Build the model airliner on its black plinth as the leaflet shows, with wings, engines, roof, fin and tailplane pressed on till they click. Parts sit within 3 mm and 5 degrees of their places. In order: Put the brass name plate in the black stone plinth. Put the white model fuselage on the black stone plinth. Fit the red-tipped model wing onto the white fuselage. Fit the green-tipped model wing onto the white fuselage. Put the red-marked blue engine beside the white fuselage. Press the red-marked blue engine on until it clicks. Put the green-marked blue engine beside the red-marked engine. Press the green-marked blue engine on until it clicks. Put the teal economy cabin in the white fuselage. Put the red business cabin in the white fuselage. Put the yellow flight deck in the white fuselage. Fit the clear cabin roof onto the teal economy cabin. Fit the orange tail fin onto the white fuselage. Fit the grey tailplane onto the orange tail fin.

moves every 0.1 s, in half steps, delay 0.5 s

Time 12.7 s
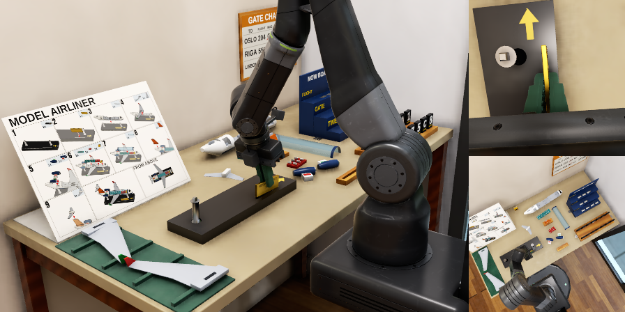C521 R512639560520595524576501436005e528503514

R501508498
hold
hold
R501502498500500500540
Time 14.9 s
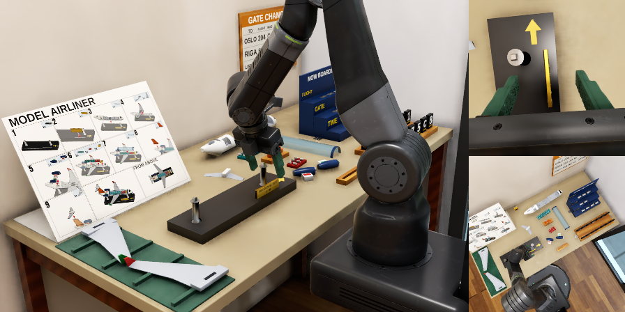C521 R512626560522593528576501436072e538497507

R485516610503498497500
R487518610503498497500
R487518612
R487518612504498499500
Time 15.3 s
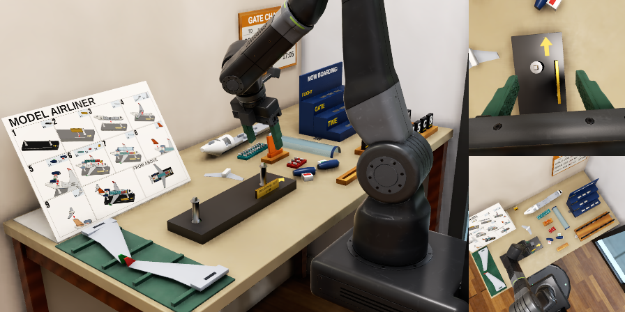C521 R511614571523593528577500436072e543496507

R487518612504496499500
R485518610505496498500
R485518610
R485518610505498498500
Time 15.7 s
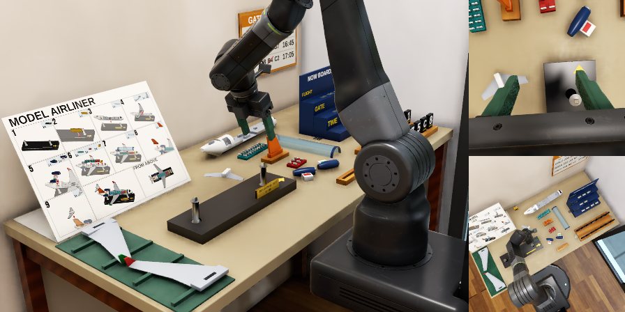C521 R508618595525593529578499437072e533503522

R487516612
R485516612504496499500
R485518610504496499500
R485518610505498498500
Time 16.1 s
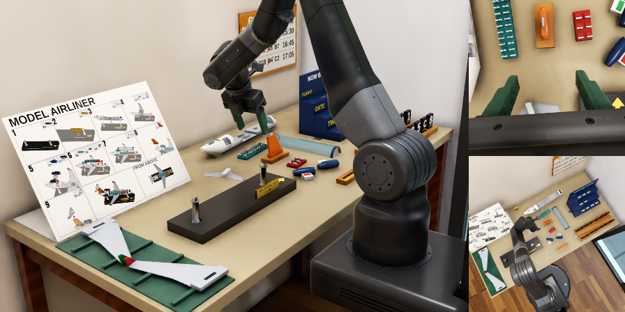C521 R505622619525592531579499438072e527512537

R485518610505498498500
R484518607
R486518595503498499500
R489518577503498499500
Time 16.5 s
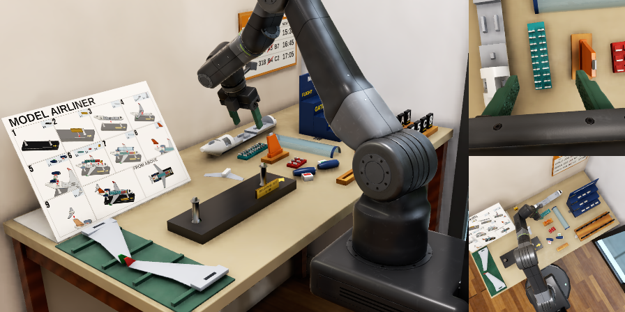C521 R502626643525591534580500440072e522525552

R492514550504498499500
R495508526
R499502508
hold
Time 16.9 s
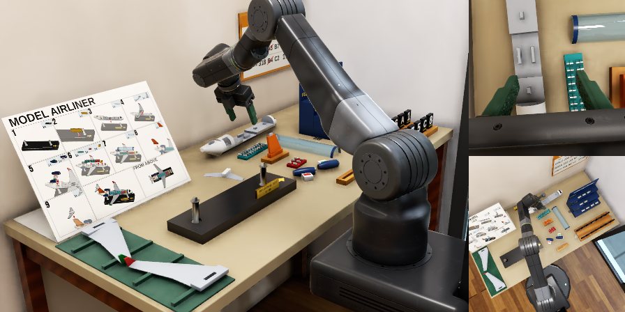C521 R499630665527590535581499441072e518542567

hold
hold
hold
hold
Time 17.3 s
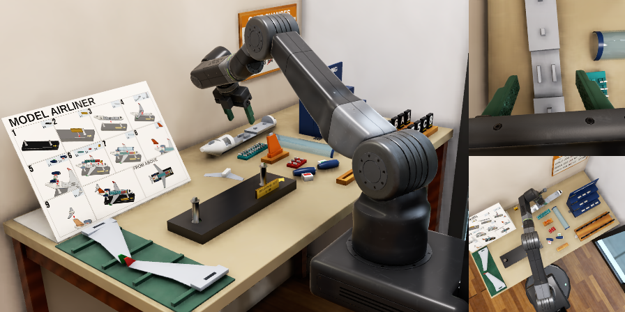C521 R498632673527589537581500441072e517550571

hold
R499496496
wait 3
R499506497
R499514497
R500528500
